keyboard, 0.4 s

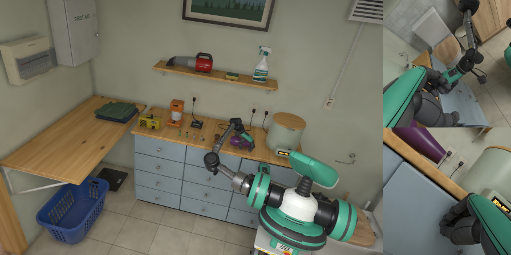R 645 1233 1484, 12 77 63, 14 -64 75, 0, tips 15 43 124, 21 53 126, 4 50 124, -13 51 121, -28 53 110. L 471 1001 1411, 0 100 1, -98 0 18, 43, tips 15 -18 124, 21 -76 125, 4 -76 125, -12 -77 122, -28 -79 109. Base. Camera 2011, 5 52 85, 99 -10 0

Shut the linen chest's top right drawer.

R> d2 w10
